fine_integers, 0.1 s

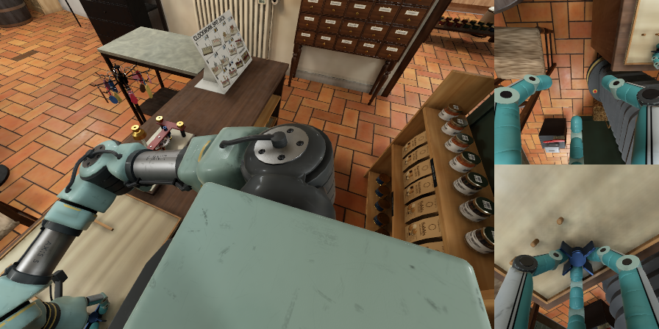R 403 64 24, 0 0 -100, -96 -29 0, 21, tips 0 -20 147, 20 12 147, -11 6 147. L 407 353 257, 0 0 -100, 42 -91 0, 75, tips 0 46 146, 39 -23 147, -40 -23 146. Base. Head -71 53. Camera 50 -67 650, 19 -57 -80, -95 -33 0
40310,6392,2398,25227,-18696,9,2140,0,-2033,14709,1978,1173,14700,-1113,625,14704,40700,35332,25693,-30678,-6726,22,7545,0,4581,14626,3942,-2263,14656,-3957,-2326,14635,0,0,0,-12390,9249

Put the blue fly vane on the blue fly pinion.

40316,6394,2396,25228,-18696,11,507,0,-1773,14610,1684,961,14595,-614,322,14553,40701,35327,25693,-30677,-6727,22,7583,0,4590,14623,3910,-2224,14656,-3983,-2350,14638,-4,-4,-1,-12387,9248
